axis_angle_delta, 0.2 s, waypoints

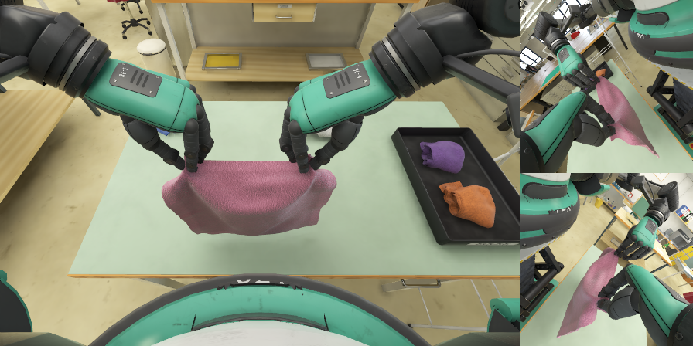R 271 -65 1125, -1 4 -100, 0 100 4, 0, tips 16 35 125, 22 49 125, 6 50 126, -13 46 122, -28 49 109. L 271 99 1127, 0 -5 -100, -1 100 -5, 0, tips 16 -35 125, 22 -50 126, 8 -48 125, -13 -47 121, -28 -49 109. Base. Head 0 54. Camera 92 0 1373, 54 0 -84, 0 -100 0

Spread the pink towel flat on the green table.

right position: 0.0 0.0 0.0; thumb: 0.5 4.2 -2.3; index: -0.4 -2.3 -1.2; middle: -0.1 -1.2 -0.7; ring: 0.0 0.1 0.0; little: 0.0 0.0 0.0
left position: 0.0 0.0 0.0; thumb: 0.4 -4.2 -2.3; index: -0.3 2.5 -1.3; middle: -0.2 1.1 -0.6; ring: 0.0 0.0 0.0; little: 0.0 0.0 0.0
base: 0.0 0.0 0.0
